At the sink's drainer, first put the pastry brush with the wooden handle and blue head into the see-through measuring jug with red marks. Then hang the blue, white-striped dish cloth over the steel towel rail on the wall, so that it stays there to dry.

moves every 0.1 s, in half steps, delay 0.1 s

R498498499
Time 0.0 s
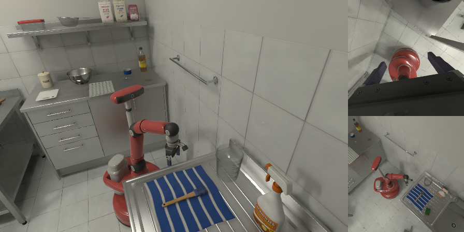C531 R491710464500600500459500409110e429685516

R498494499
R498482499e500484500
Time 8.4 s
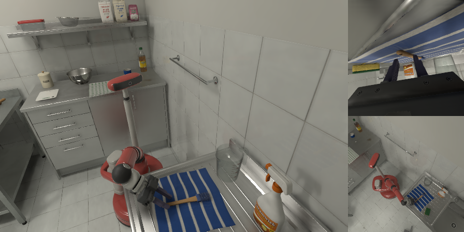C531 R487681375578560484518503598038e431689459

R498502504500500500500
R501508503504500502500
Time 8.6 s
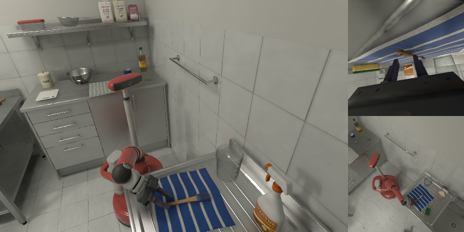C531 R487681375578560484518503598038e431689459

R501508503
R499508502504498502500
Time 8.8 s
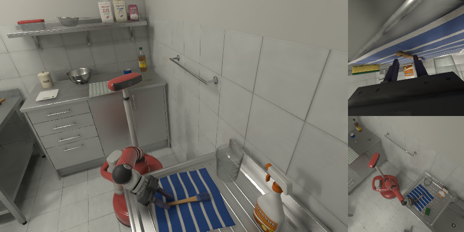C531 R487682375578561484518502598038e431689459

R498502506
hold
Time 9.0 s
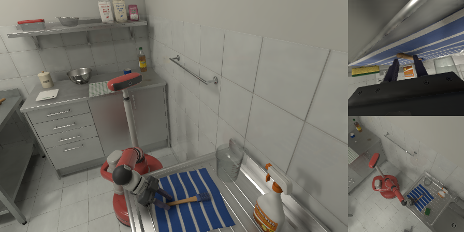C531 R487683375578561486517501598038e431690458

R498498504
hold
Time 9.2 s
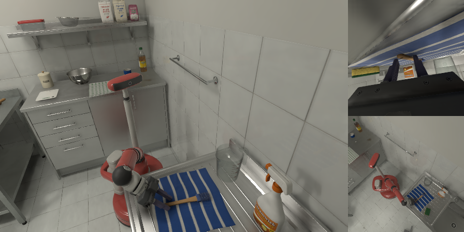C531 R487683375578561486517501599038e431691458

R499500502500500500462
hold
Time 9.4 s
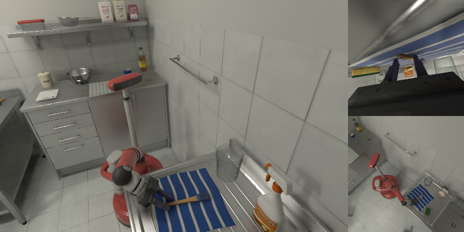C531 R487684375578561486517501599038e431691458

hold
hold
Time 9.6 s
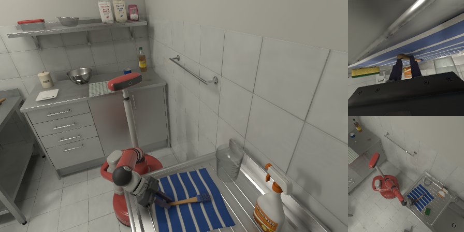C531 R487684375578561486517501599018e431691458

hold
hold
